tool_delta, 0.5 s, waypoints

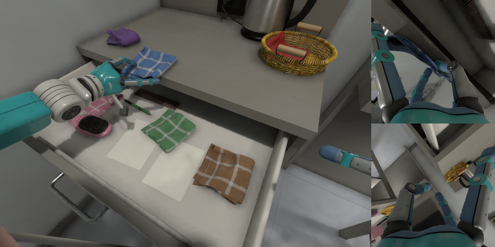R 251 174 83, 24 61 75, 18 -79 58, 16, tips 0 -15 123, 96 0 109, 0 15 123, -96 0 108. L -152 282 457, 51 17 84, -9 99 -15, 10, tips 0 11 123, 97 0 108, 0 -12 124, -93 0 111. Base. Head 31 49. Camera 412, 0 75 66, 100 0 0

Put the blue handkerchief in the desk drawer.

R500500500500500500499t500500500i501500499m500500499r500500500 L500500500500500500490t500490500i500500500m500512501r497500497 B500500500 E499499
